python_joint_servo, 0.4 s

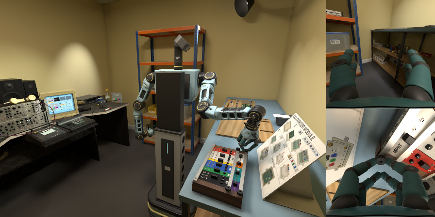R joints -51 -1 113 83 59 -114 136, -228 -506 930, 23 12 -97, -45 89 0, 15, tips 18 -15 131, 19 17 131, -19 7 130, -19 -6 130. L joints -9 34 -80 37 48 96 89, 204 261 733, 83 -54 10, -55 -84 4, 112, tips 19 66 131, 19 -66 131, -19 -66 131, -19 66 131. Torso joints 767. Base. Camera -1157 -463 1401, 86 43 -28, 44 -90 -2
right.servo_j([-0.899, -0.014, 1.977, 1.453, 1.027, -1.987, 2.375])
right.gripper.move(0.015)
right.move_thumb(0.018, -0.015, 0.131)
right.move_index(0.019, 0.017, 0.131)
right.move_middle(-0.019, 0.007, 0.130)
right.move_ring(-0.019, -0.006, 0.130)
left.servo_j([-0.152, 0.594, -1.389, 0.648, 0.835, 1.679, 1.548])
left.gripper.move(0.112)
left.move_thumb(0.019, 0.066, 0.131)
left.move_index(0.019, -0.066, 0.131)
left.move_middle(-0.019, -0.066, 0.131)
left.move_ring(-0.019, 0.066, 0.131)
torso.move(0.767)
base.move(0.000, 0.000, 0.000)

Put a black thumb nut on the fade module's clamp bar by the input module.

right.servo_j([-0.815, -0.041, 2.075, 1.507, 1.007, -1.942, 2.877])
right.gripper.move(0.000)
right.move_thumb(0.018, -0.009, 0.129)
right.move_index(0.019, 0.009, 0.129)
right.move_middle(-0.019, 0.001, 0.128)
right.move_ring(-0.019, 0.001, 0.128)
left.servo_j([-0.151, 0.590, -1.389, 0.639, 0.835, 1.681, 1.551])
